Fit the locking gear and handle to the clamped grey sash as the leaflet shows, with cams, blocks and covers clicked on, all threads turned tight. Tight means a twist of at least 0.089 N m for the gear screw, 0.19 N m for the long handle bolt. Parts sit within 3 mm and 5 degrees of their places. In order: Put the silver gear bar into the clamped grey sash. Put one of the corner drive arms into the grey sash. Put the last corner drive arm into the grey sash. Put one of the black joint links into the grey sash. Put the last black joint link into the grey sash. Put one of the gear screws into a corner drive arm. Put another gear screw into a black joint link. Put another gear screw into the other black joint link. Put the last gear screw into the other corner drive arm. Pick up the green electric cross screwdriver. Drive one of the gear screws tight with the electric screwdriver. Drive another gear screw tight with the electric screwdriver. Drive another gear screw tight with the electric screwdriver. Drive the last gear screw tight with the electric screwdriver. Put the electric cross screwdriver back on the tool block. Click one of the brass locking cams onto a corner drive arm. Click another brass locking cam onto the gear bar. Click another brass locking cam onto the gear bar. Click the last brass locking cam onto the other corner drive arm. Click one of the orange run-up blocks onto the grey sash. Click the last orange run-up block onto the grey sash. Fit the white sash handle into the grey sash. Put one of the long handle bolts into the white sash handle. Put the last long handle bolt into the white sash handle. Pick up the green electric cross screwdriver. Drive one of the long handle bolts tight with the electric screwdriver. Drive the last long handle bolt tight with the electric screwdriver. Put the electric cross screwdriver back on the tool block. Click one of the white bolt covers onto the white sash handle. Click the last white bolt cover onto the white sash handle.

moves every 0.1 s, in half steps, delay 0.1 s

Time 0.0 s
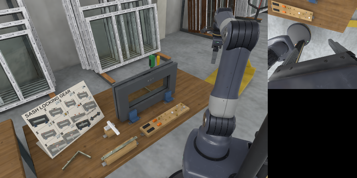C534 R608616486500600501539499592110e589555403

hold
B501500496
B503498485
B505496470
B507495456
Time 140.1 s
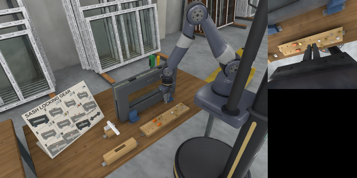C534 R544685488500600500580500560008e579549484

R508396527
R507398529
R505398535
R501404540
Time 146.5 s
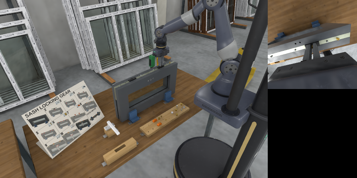C534 R538648532500600500580500560008e598540497

hold
R503500501500500500510
R503500501500500500508
hold
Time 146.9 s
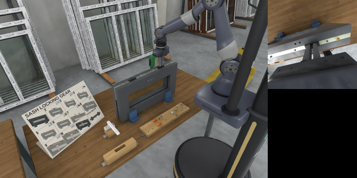C534 R538648532501600500580499560016e598540497

hold
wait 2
R501478497
R502462493
R507470469
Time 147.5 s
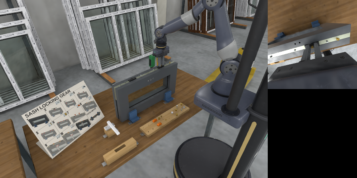C534 R538645532500600500580500560016e600539496

R510488443
R511504418
R511514406500500500503
R510526404
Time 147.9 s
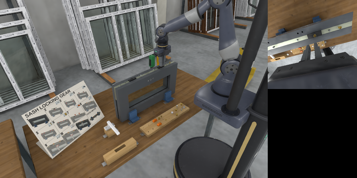C534 R540644518500600500580499560017e604536488

R509536407
R506548414
R502560422
R501572429
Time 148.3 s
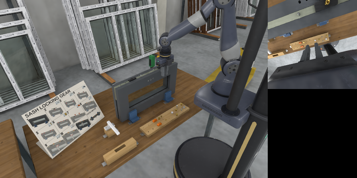C534 R541653497500600501580499560019e600537483

R499578436
R499582447
R498584451
R502588454
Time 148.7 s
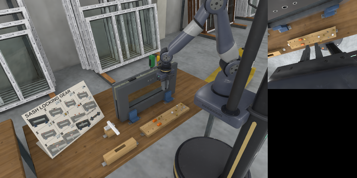C534 R540671484501600500580499560019e586544480

R504590455
R505588457
R507588457
R506588461
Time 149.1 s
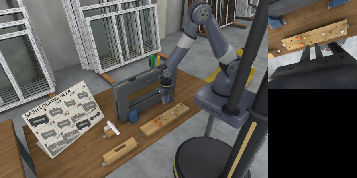C534 R541692473501600500580499560019e570555474

R507588469
R505574481
R503552492
R501526497
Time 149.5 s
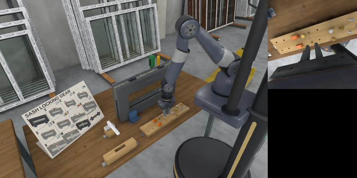C534 R542710467501600500580499560019e559568470

hold
hold
hold
hold
hold
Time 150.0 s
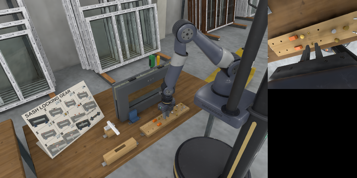C534 R542712467500600500580500560019e558569469

hold
R500508500
R500516500
R502520499
R503520501
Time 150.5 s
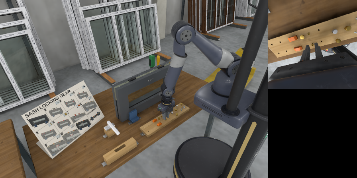C534 R542715467500600500580500560019e556572469

R501516502
R500512500
hold
R503502501
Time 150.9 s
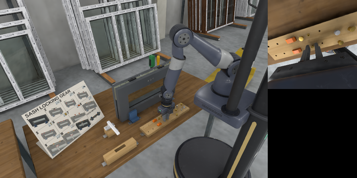C534 R542718467500600500580500560019e555575469

R503500501501500502481
hold
hold
hold
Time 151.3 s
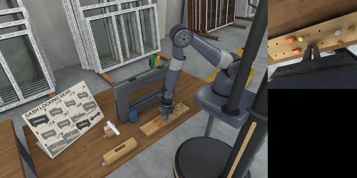C534 R542718467500600500580500560008e555575469

hold
hold
R501474502
R501446502
R499426503
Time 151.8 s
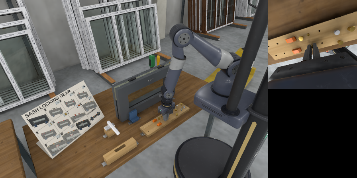C534 R542714467500600500580500560008e558570469

R493418505
R483412511
R473410515
R465406516
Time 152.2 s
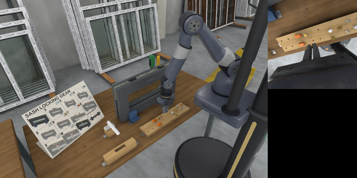C534 R538696469499600500580500560008e570555472

R463408514
R463410514
R460408513
R459410511
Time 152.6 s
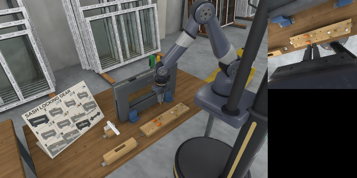C534 R530675472500600500580500560008e582547475

R459412511
R456414513
R451416517
R442422522
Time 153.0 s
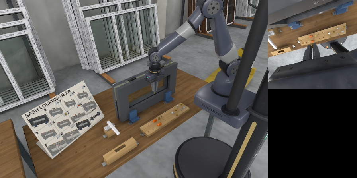C534 R520656475500600500580500560008e587543476

R436430529
R431446537
R426460546
R421476552
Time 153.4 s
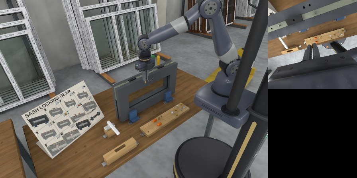C534 R505642482500600500580500560008e581547480

R426490552
R442502544500500500500
R463506531
R482504515
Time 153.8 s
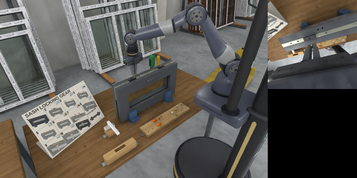C534 R490640492501600500580500560008e570556484

hold
hold
hold
hold
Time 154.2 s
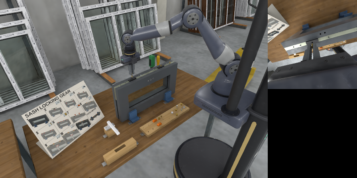C534 R489641493500600500580500560008e570556484

R503500501
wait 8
R504498499
hold
hold
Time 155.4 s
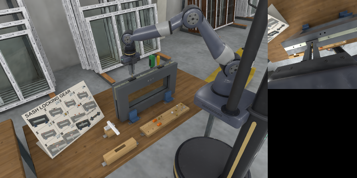C534 R489641493500600500580500560008e570556484

hold
R503504501
R501512502
R501512502
R503508501
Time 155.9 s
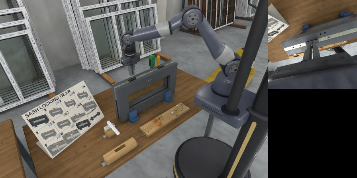C534 R488643493500600500580500560008e569557484

R504506499
R502506499
hold
hold
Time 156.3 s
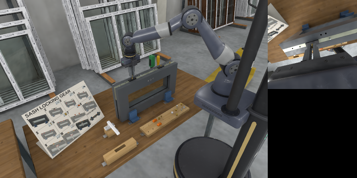C534 R488645493500600500580500560008e568557484

hold
R504504500
R504512500
R503514501
R502512499
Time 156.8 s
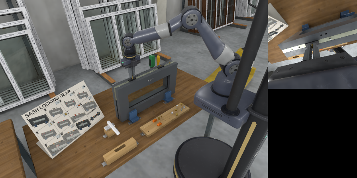C534 R489646493500600500580500560008e568558485

R504508499
R504506499
R503502501
hold
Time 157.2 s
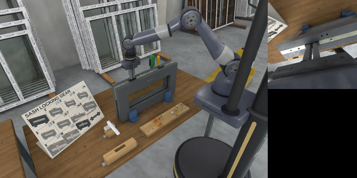C534 R488648493500600500580500560008e568558485

hold
R503500501500500500510
R503500501500500500508
hold
hold
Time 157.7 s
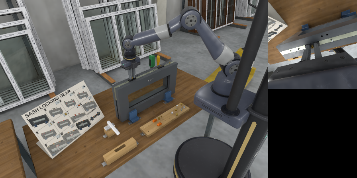C534 R489649494500600500580500560016e568558485

hold
hold
R504478499500502500500
R509460495500504500500
R528466485500514500500
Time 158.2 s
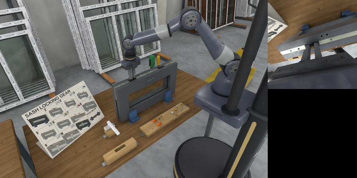C534 R489646493500600500581500559016e569557484

R551488472500522500500
R572506459500526500500
R585518452500526500503
R588536455500526500500
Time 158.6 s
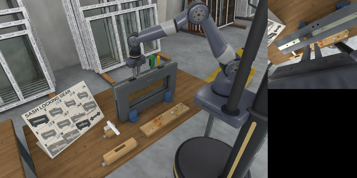C534 R501644486500600500589500545016e579548480

R584552461500526500500
R573568472500526500500
R563580480500524500500
R552590491500524500500
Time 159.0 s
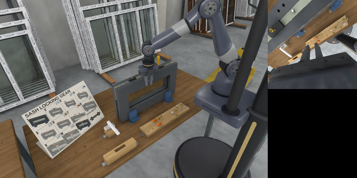C534 R518657478500600500596500526019e584545477

R544594498500526500500
R537596501500526500500
R535598502500526500500
R534598500500528500500
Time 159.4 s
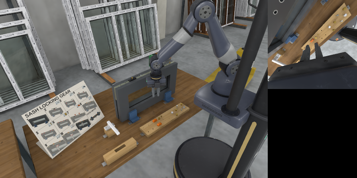C534 R527679478500600500600500507019e575552477

R535598497500530500500
R532596494500528500500
R527594492500524500500
R519578493500518500500
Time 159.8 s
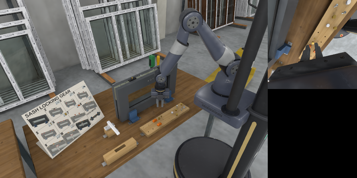C534 R534701477501600500599499485019e562564477

R509556496501512502500
R504528499
hold
R501498502
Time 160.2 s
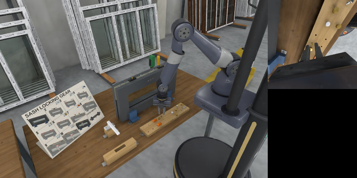C534 R535712476500600500598500478019e557570476

hold
hold
hold
R500498500
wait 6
R503510501500502500500
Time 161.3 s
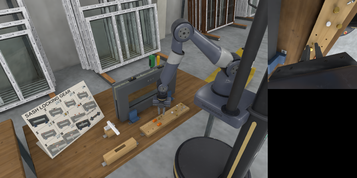C534 R535711476500600500598500478019e557570476

R503520501
R502522499500502500500
R500518500
R501514502
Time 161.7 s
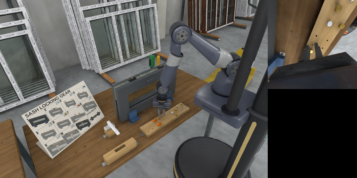C534 R535716476500600500597500477019e555574476

R503512501
R502508499
hold
hold
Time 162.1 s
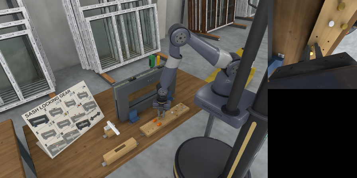C534 R535718476500600500597500477019e554576476

R503500501498500501481
hold
R503498501500500500500
hold
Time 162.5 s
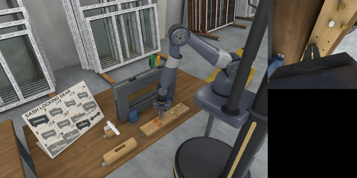C534 R535718476500600500597500477008e554576477

hold
hold
R502472499
R500442500
R498422501500494500500
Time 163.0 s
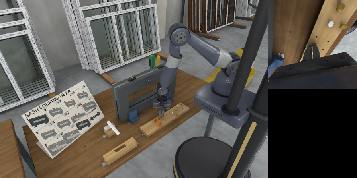C534 R535714476500600500597500477008e557571476

R492412501500486500500
R479406502500480500500
R464406501500476500500
R452410499499476498500
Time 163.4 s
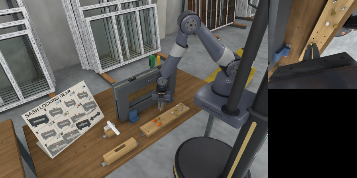C534 R531694476500600500599500489008e569557477

R449412496499474498500
R450412493500474500500
R450408492500474500500
R450408492500476500500
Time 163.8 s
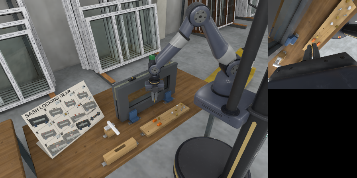C534 R520674475500600500600500508008e576550476

R450412492500476500500
R446412493498476501500
R441418497498478501500
R431426503500478500500
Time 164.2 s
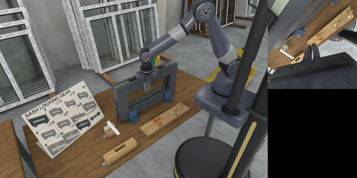C534 R508655473500600500596500526008e578549476

R421436507500476500500
R411452513500476500500
R407468519501478502500
R404486524501478502500
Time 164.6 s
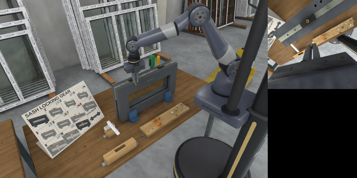C534 R489642475501600500590499543008e568558477

R407498525499476503500
R430506518499478503500
R459508511501484502500
R483504506501492502500
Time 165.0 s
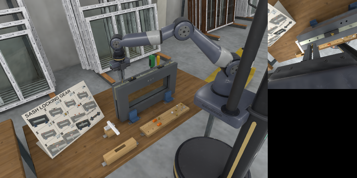C534 R472642480500600500582500558008e556573479

hold
hold
R504498499500500500500
hold
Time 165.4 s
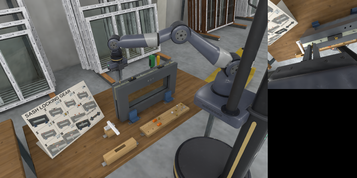C534 R470643480500600500580500560008e555573479

hold
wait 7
R504506499
R506514498
R506514498
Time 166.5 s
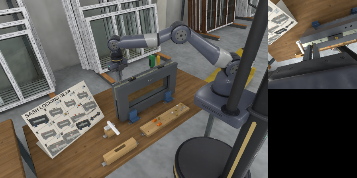C534 R471645480500600500580500559008e555574479

R504506499
R502506499
R502506499
hold
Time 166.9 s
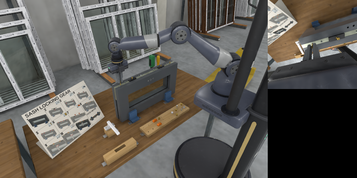C534 R471647479500600500580500559008e555574478

R504500500
hold
hold
R502504499
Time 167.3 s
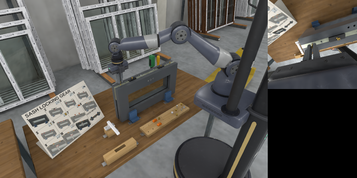C534 R471647480500600500580500559008e555574478

R502510499
R502512499
R503510501
R503510501
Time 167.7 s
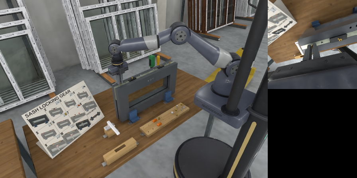C534 R471650479500600500580500559008e554574478

R503506501
R502502499
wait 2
R502498499500500500510
R502498499500500500508
